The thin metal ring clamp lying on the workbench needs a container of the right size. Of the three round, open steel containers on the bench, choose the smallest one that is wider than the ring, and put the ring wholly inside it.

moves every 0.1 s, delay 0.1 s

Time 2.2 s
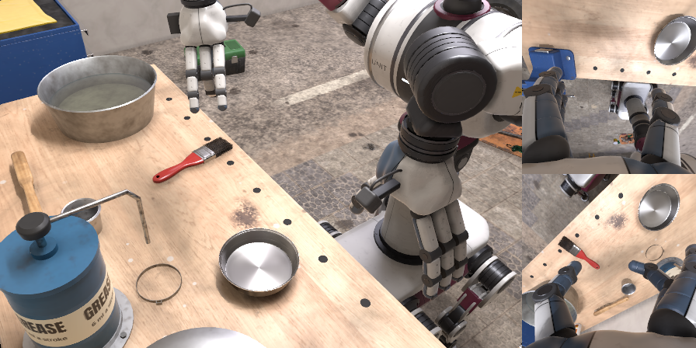C540 R480603435512599496493497400063t500451645i523602629m500532633r477602629e502552511 L547610350500600500444500583126t500576645i523426647m500426647r477426647e627557354

R490512488498519497500t500510492m500490498e496507493
R491512488498519498500t500510489m500488500
R490513489498519498500t500512488m500495500
R491512490498519498500t500510491m500495500
R491513490497519497500t500508495m500497500
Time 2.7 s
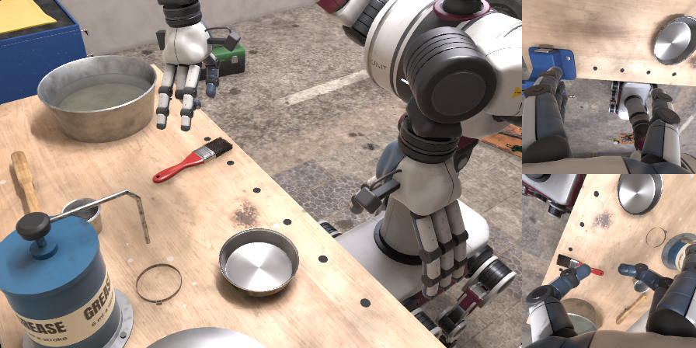C540 R475610429514598489459495409034t500468631i523602629m500520631r477602629e501555507 L547610350500600500444500583126t500576645i523426647m500426647r477426647e627557354

R491513490497519498500t500506498
R491513491497519498500t500506500
R493513491497519498500t500507501
R493513491497520498500
R493513490497520499500t500505500
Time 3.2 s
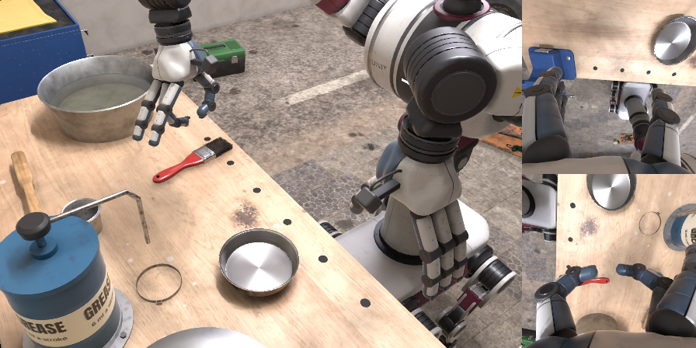C540 R471617423512597479430494429023t500477629i523602629m500517631r477602629e500556506 L547610350500600500444500583126t500576645i523426647m500426647r477426647e627557354

R492513491496519499500t500504500e497503502
R492513491496519499500t500501499i500499501m500495498r500499501e497503502
R492514492496519499500t500502500i500501500m500499500r500501500e499501501
R494514491497519499500t500502499i500499501m500496498r500499501e501500500
R494514491497519500500t500502500i500501500m500502501r500501500
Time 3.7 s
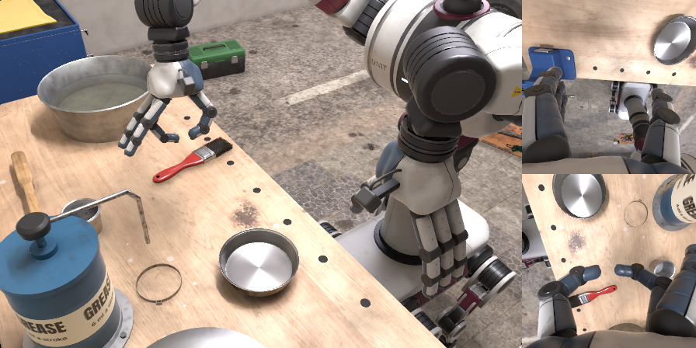C540 R467624418506595470410492458017t500480629i523603629m500515630r477603629e499557506 L547610350500600500444500583126t500576645i523426647m500426647r477426647e627557354

R493514491496519500500t500501500
R493514491496519500500
R493514491496520501500m500501500
R494515491496520501500
R494515491496519501500
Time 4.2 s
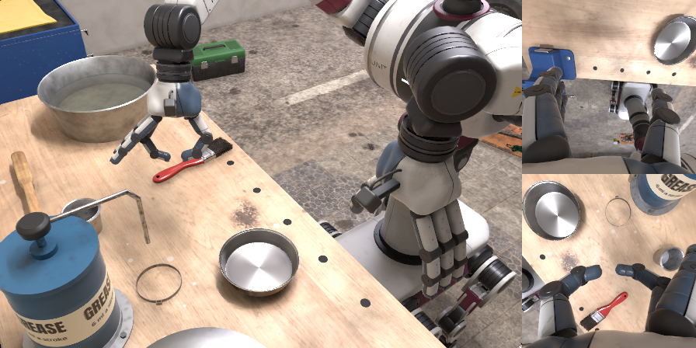C540 R463631413494593464401491493018t500481629i523603629m500517631r477603629e501556503 L547610350500600500444500583126t500576645i523426647m500426647r477426647e627557354

R494515491497519501500
R493515490497519501500
R493516489497519502500
R493517489497519502500
R493518489497519502500
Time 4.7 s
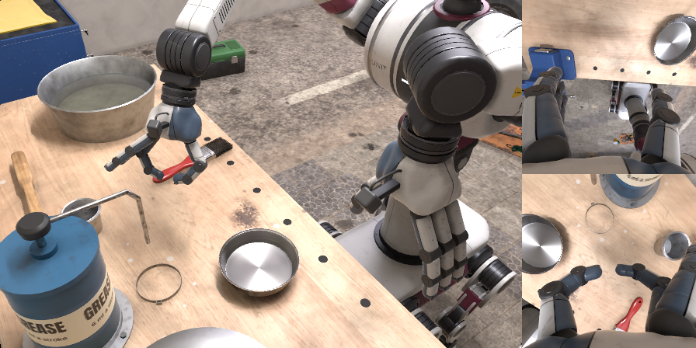C540 R459640408480591464404489527018t500481629i523603629m500517631r477603629e507554493 L547610350500600500444500583126t500576645i523426647m500426647r477426647e627557354

R493518489497520502500
R493519488497520503500
R493520487497519503500
R492521487498518503500e516513466
R492521486498518503500e514517468
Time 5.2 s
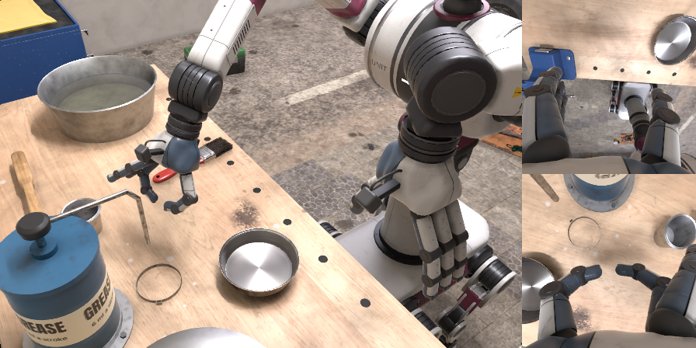C540 R455650402465588469420488559018t500481629i523603629m500517631r477603629e515558476 L547610350500600500444500583126t500576645i523426647m500426647r477426647e627557354

R492521486499514503500e512520470
R492521485499509502500
R493517486
R495515489
R496509493500501501500
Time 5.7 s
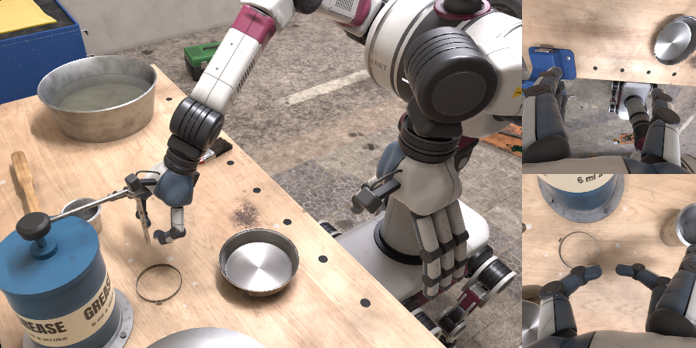C540 R451659395458587474430488570018t500481629i523603629m500517631r477603629e517569465 L547610350500600500444500583126t500576645i523426647m500426647r477426647e627557354

R498504497
hold
hold
hold
R498506496499499499500
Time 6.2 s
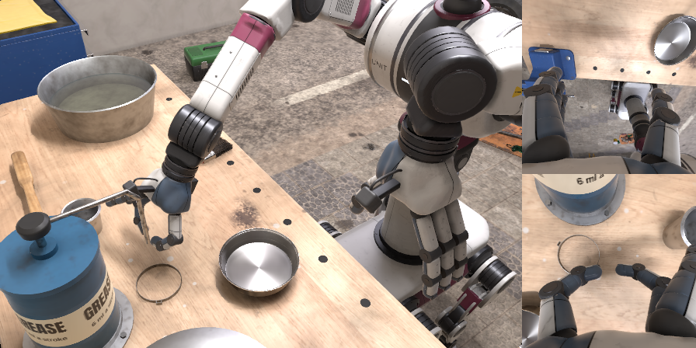C540 R451661394458587474431487571018t500481629i523603629m500517631r477603629e517570464 L547610350500600500444500583126t500576645i523426647m500426647r477426647e627557354

R497512492
R495519490499499499500
R495521488499499499500
R496522489499499499500
R497522492
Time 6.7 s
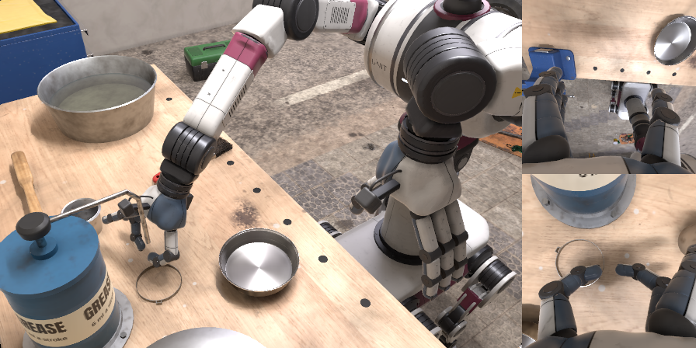C540 R449669389460587472429490570018t500481629i523603629m500517631r477603629e513581462 L547610350500600500444500583126t500576645i523426647m500426647r477426647e627557354

R498519495
R499515497
R500511499
R500507500
R500507501
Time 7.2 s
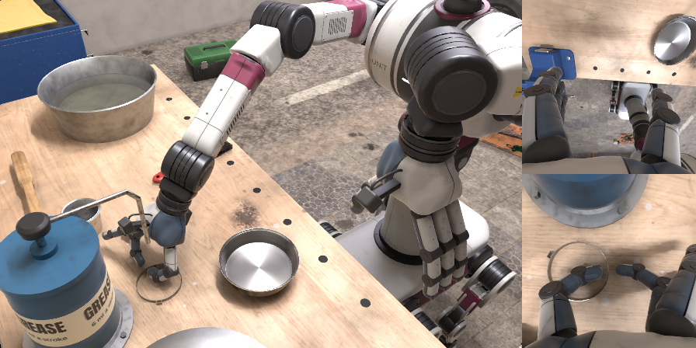C540 R448676387460587471429490570017t500482628i523603629m500517631r477603629e513587460 L548609350500600500444500583126t500576645i523426647m500426647r477426647e627557354

hold
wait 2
Rt500502502m500496500
Rt500503502m500495500
Rm500495500
Rt500503502m500495500
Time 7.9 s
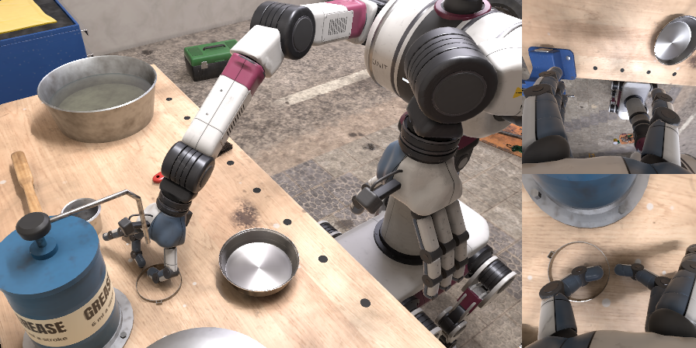C540 R448676387460587471429491570011t500484627i523603629m500513631r477603629e513587460 L548610350500600500444500583126t500576645i523426647m500426647r477426647e627557354

Rm500495500
Rt500502502m500495500
Rt500502502m500495500
Rt500503501m500496500
Rt500503501m500497500
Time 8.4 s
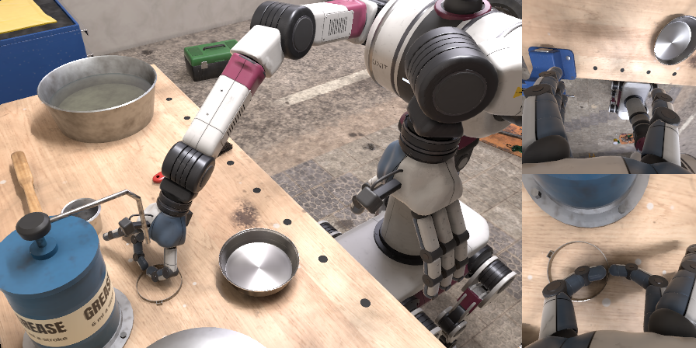C540 R448676387460587471429490570001t500487628i523603629m500506631r477603629e513587460 L548610350500600500444500583126t500576645i523426647m500426647r477426647e627557354

Rt500503502
Rt500498501
Rt500504498i500497503m500489493r500497503
Rt500511493i500494505m500479483r500494505
Rt500516489i500494505m500474476r500494505
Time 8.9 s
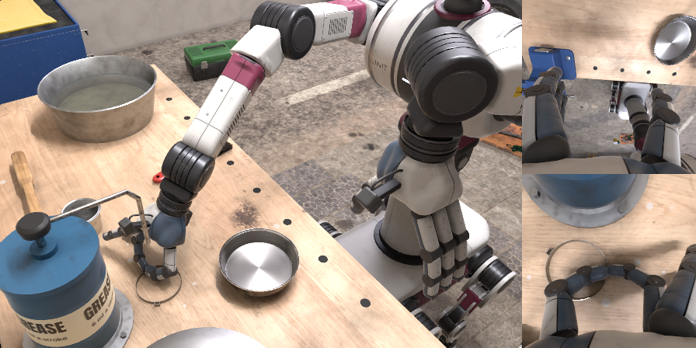C540 R448676387460587471429490570000t500489627i523602630m500503630r477602630e513587460 L548610350500600500444500583126t500576645i523426647m500426647r477426647e627557354

Ri500494505m500475478r500494505
Rt500517489i500494505m500474477r500494505
Ri500494505
Ri500493505r500494505
R500504501r500494505
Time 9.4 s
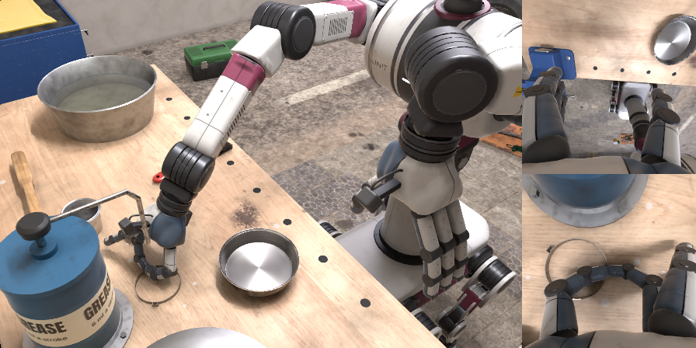C540 R448676388460587472429490570000t500490627i523593637m500503630r477599632e513587460 L548609350500600500444500583126t500576645i523426647m500426647r477426647e627557354

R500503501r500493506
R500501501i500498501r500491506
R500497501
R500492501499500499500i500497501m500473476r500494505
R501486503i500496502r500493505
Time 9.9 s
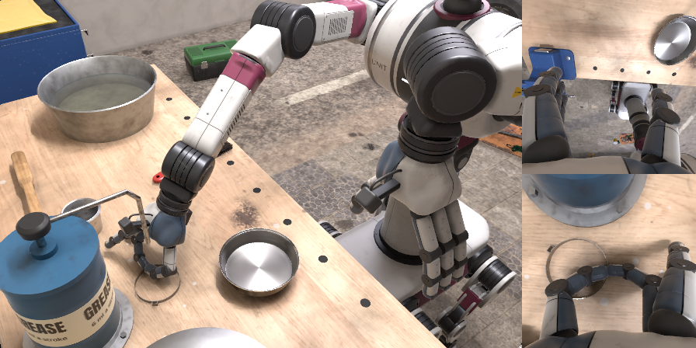C540 R448675388460587472429489569000t500490628i523588641m500504631r477594636e513585461 L547610350500600500444500583126t500576645i523426647m500426647r477426647e627557354

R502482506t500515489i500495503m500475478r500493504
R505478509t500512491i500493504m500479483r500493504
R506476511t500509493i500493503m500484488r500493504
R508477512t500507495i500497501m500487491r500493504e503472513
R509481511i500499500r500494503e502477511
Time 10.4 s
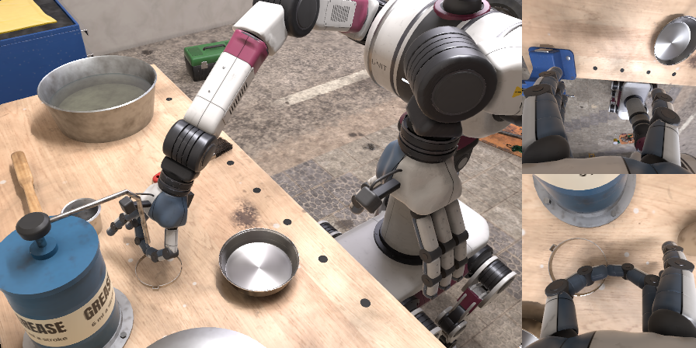C540 R450664392460587471429490570000t500490628i523579645m500503631r477584642e515572465 L547609350500600500444500583126t500576645i523426647m500426647r477426647e627557354

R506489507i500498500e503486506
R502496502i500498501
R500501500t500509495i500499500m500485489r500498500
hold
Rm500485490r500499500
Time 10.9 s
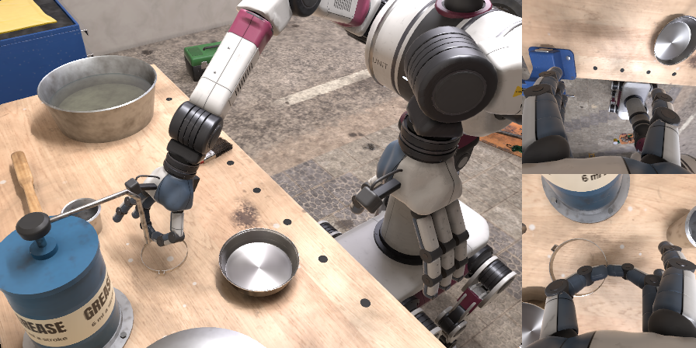C540 R452660394460587472429490570000t500490628i523577645m500503631r477578645e516569466 L547610350500600500444500583126t500576645i523426647m500426647r477426647e627556354

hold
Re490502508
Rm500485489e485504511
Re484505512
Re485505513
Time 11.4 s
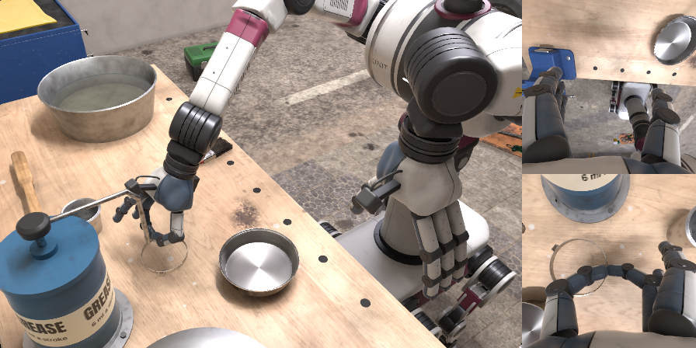C540 R452660394460587472429490570000t500490629i523577645m500503631r477578645e511570470 L547610350500600500444500583126t500576645i523426647m500426647r477426647e627557354

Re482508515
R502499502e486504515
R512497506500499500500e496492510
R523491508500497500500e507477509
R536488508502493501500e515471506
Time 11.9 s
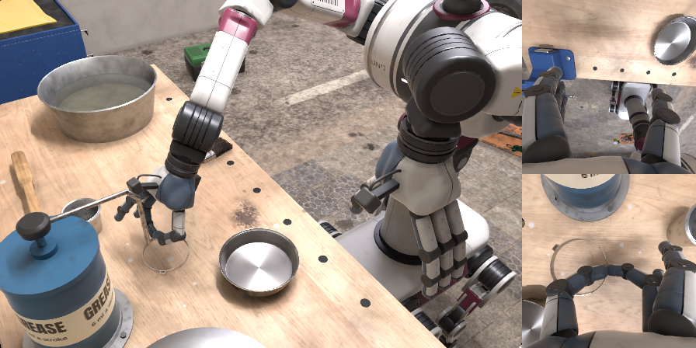C540 R455659396460587471428490569000t500490629i523577645m500503631r477577645e507567476 L547610350500600500444500583126t500576645i523426647m500426647r477426647e627557354

R543488505503489501500i500501500m500484489e516472506
R548490499505485501500t500511493m500481486
R550490494505483501500t500513491m500479483
R550493491505483502500t500515490m500476480
R545497488504485502500t500517488m500474477
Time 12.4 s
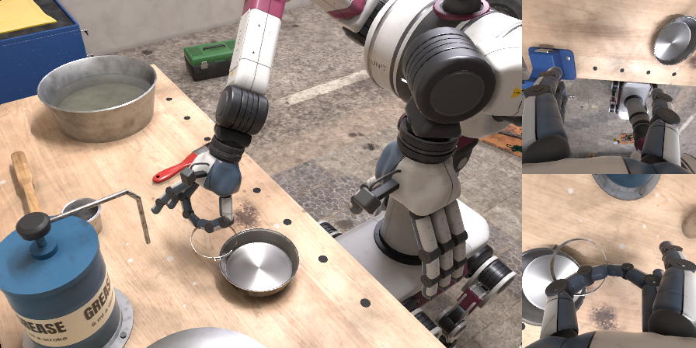C540 R479653396465588468415484550000t500490629i523578645m500503631r477577645e517555477 L547609350500600500444500583126t500576645i523426647m500426647r477426647e627557354

R537503487503489501500t500515490i500499501m500476480r500499501e510498492
R529505488501493500500t500512493i500496502m500481485r500496502e505502493
R520506491t500509495m500485489r500497501e505503492
R513506494t500509494i500499500r500499500e506503491
R507504497m500484488r500502499e503502495
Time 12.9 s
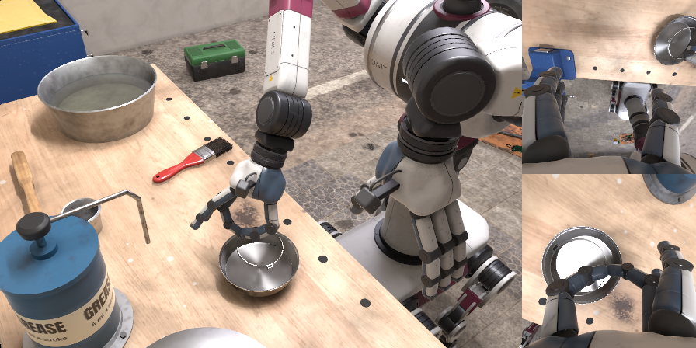C540 R495655391468588466409481536000t500490629i523575647m500503632r477574646e522554472 L547609350500600500444500583126t500576645i523426647m500426647r477426647e627557354

Ri500502499
hold
hold
R499506500501500500500r500501500
R498513501
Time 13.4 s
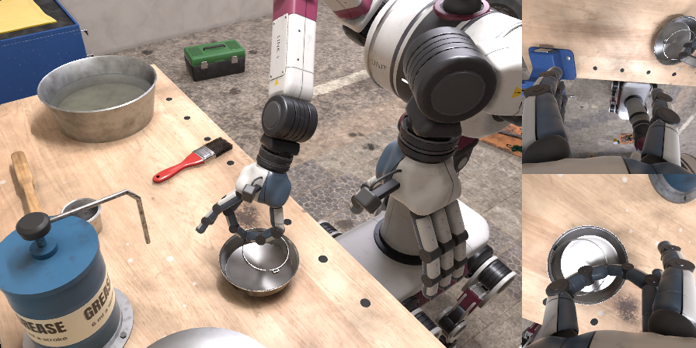C540 R496655390468588466409481537000t500490629i523577646m500503632r477577645e522555472 L547609350500600500444500583126t500576645i523426647m500426647r477426647e627557354

R497518501
R498520501500501501500i500501499
R500520501
R500518500
R500516500e498510493
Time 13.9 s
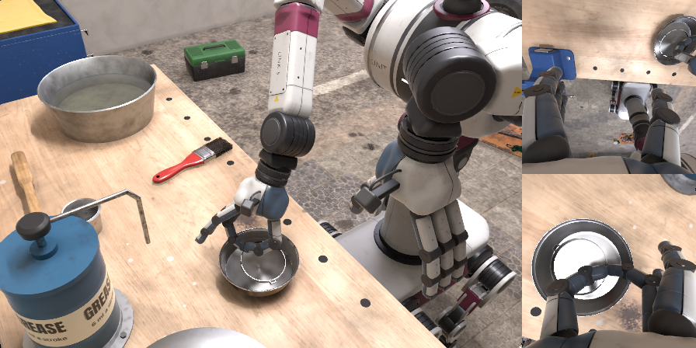C540 R495665391467588467409480537000t500490629i523577645m500503632r477578645e525559466 L547610350500600500444500583126t500576645i523426647m500426647r477426647e627557354

R500513500e498508495
R500510500e500506495
R500507500e501504496
Re502501498
hold
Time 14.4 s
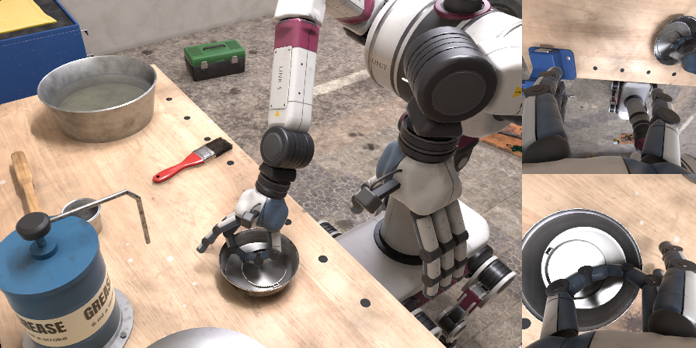C540 R495671391467588467409480537000t500490629i523577645m500503632r477578645e524562464 L547610350500600500444500583126t500576645i523426647m500426647r477426647e627557354

hold
R500500500
hold
hold
Rt500507496i500507497m500491492r500507496
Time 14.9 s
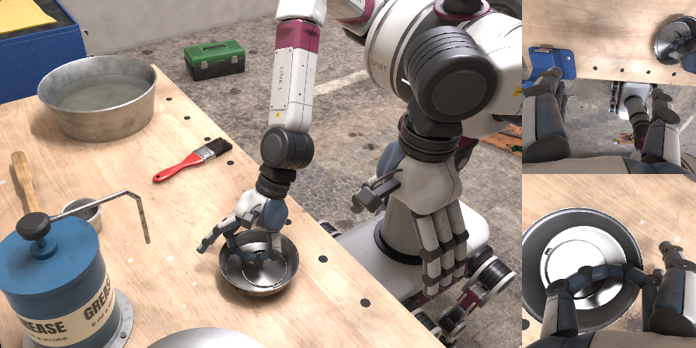C540 R495671391467588467409480537000t500490629i523577645m500503632r477578645e525562464 L547609350500600500444500583126t500576645i523426647m500426647r477426647e627557354

Rt500502499i500516492m500498497r500514492
Rt500496500i500515492m500506499r500516490
Rt500491500i500513491m500511499r500513491
R500500500t500493501i500510492r500510493
Rt500496500i500509493
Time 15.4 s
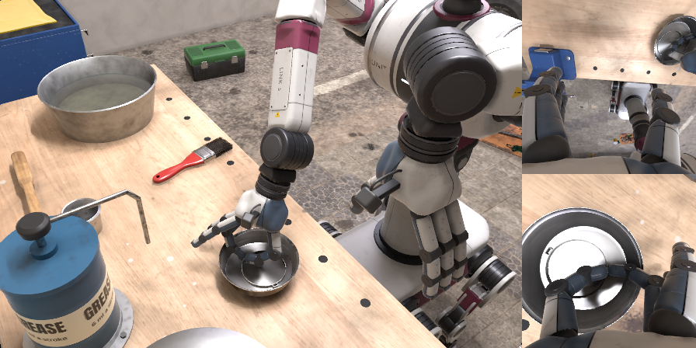C540 R495671391467588467409480537006t500486629i523594636m500510630r477594635e525562464 L547610350500600500444500583126t500576645i523426647m500426647r477426647e627557354

Rm500505501r500504497
Ri500503497m500504501r500504497
R499499500i500501499r500504497
R499491500m500504501
R500482500t500496500m500507501
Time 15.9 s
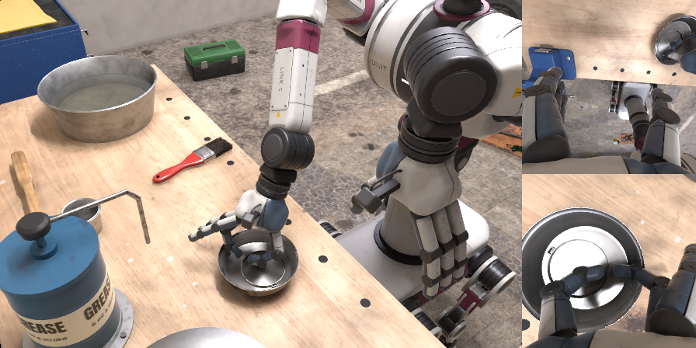C540 R495670391467588467409480537012t500484628i523602629m500514630r477602630e524561465 L547610350500600500444500583126t500576645i523426647m500426647r477426647e627557354

R501473501t500488500m500514500
R502466501t500485501m500514500
R503460502
R505456503t500492500e496480524
R510457507
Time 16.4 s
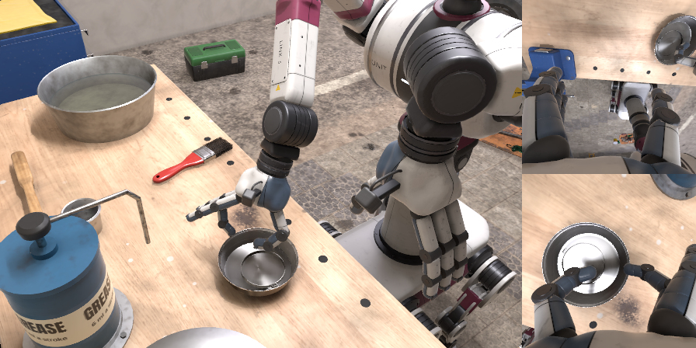C540 R496653391466588467409480537041t500471629i523603629m500529631r477602629e524552474 L547610350500600500444500583126t500576645i523426647m500426647r477426647e627557354

R514462510
R516472511
R516479511
R513486510
R509491508
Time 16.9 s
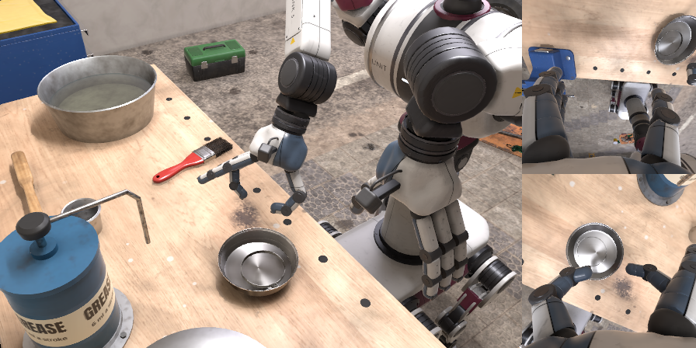C540 R503637397466588467409480537045t500468629i523603629m500531631r477602629e528542483 L547610350500600500444500583126t500576645i523426647m500426647r477426647e627557354

R505496504
hold
hold
hold
hold
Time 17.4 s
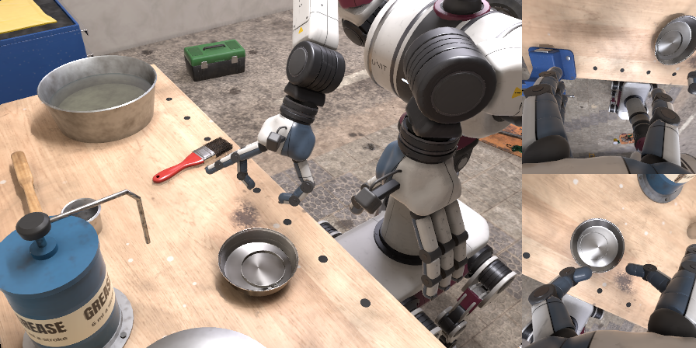C540 R505636398467588467409480537045t500468629i523603629m500531631r477602629e529541484 L547610350500600500444500583126t500576645i523426647m500426647r477426647e627557354

hold
hold
hold
hold
hold
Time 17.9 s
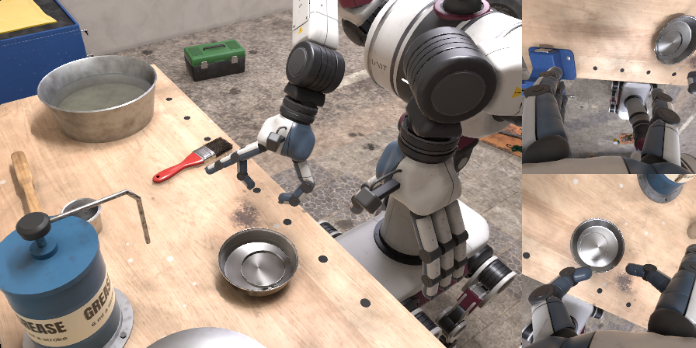C540 R505636398467588467409480537045t500468629i523603629m500531631r477602629e529541484 L547610350500600500444500583126t500576645i523426647m500426647r477426647e627557354

hold
